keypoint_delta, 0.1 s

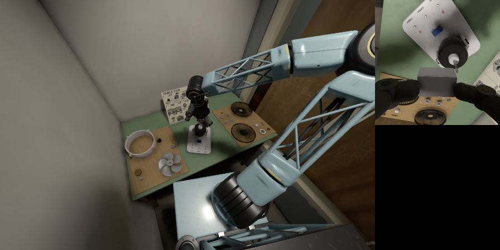R 83 593 508, 16 97 19, -67 -3 74, 41, tips 0 -34 159, 30 95 176, 0 30 161, -30 100 174. Base. Camera 1700, 0 78 62, 100 0 0

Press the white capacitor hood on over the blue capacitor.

R500501500490500511509501489t500511495i500500500m500483493r500500500 B500500500
